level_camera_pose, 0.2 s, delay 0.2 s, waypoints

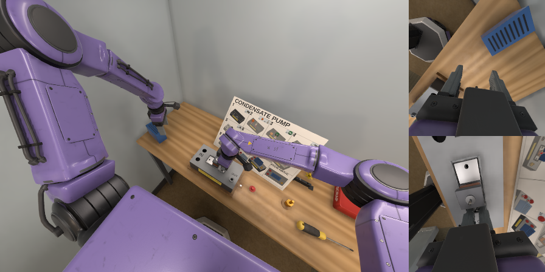R 96 591 268, 0 100 0, 56 0 83, 14. L -209 537 458, 0 100 0, 0 0 100, 60. Base. Camera 688, 0 80 60, 100 0 0
R524648317500600500556500583014 L448634365500600500500500600060 B500500500

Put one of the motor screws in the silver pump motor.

R523648318501600500556500583014 L448634365500600500501500600060
